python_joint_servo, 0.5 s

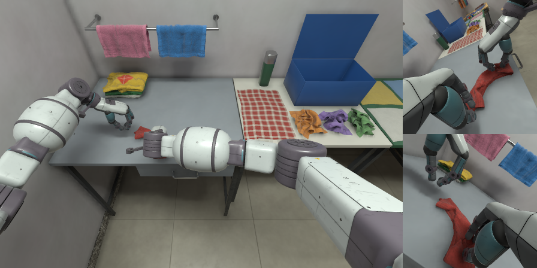R joints 62 10 -89 85 10 -73 84, 672 186 817, 15 0 -99, 99 6 15, 20, tips 21 38 153, 30 78 155, 6 79 154. L joints 47 38 -29 66 78 -75 -63, 749 366 873, 0 1 -100, -42 91 1, 4, tips 21 -46 153, 30 -70 154, 6 -70 154. Torso joints 565. Base. Head 0 49. Camera 111 0 1542, 66 0 -75, 0 -100 0
right.servo_j([1.089, 0.176, -1.554, 1.477, 0.170, -1.266, 1.461])
right.gripper.move(0.020)
right.move_thumb(0.021, 0.038, 0.153)
right.move_index(0.030, 0.078, 0.155)
right.move_middle(0.006, 0.079, 0.154)
left.servo_j([0.824, 0.661, -0.498, 1.146, 1.366, -1.315, -1.107])
left.gripper.move(0.004)
left.move_thumb(0.021, -0.046, 0.153)
left.move_index(0.030, -0.070, 0.154)
left.move_middle(0.006, -0.070, 0.154)
torso.move(0.565)
base.move(0.000, 0.000, 0.000)
head.move(-0.001, 0.849)

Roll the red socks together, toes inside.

right.servo_j([1.130, 0.165, -1.516, 1.448, 0.362, -1.284, 1.364])
right.gripper.move(0.021)
left.move_thumb(0.022, -0.045, 0.153)
left.move_index(0.030, -0.071, 0.154)
